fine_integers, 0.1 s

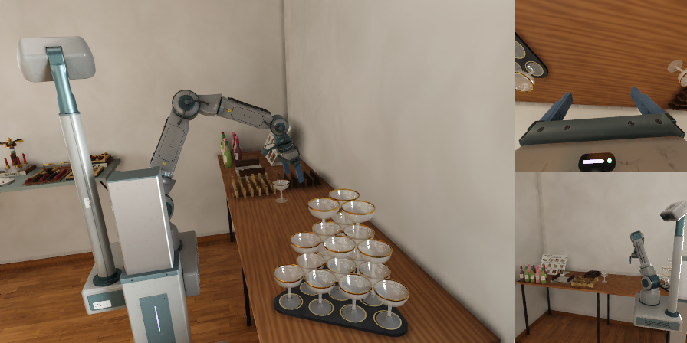R 187 -551 271, 5 -26 -96, 98 18 1, 110. Base. Camera -1075 -177 729, 93 -17 -31, -20 -98 -6
18718,-55122,27088,18724,22368,-2494,10964,0,0,0

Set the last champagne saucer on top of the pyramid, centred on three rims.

24074,-55730,25426,17958,22642,-2619,10964,9,0,4
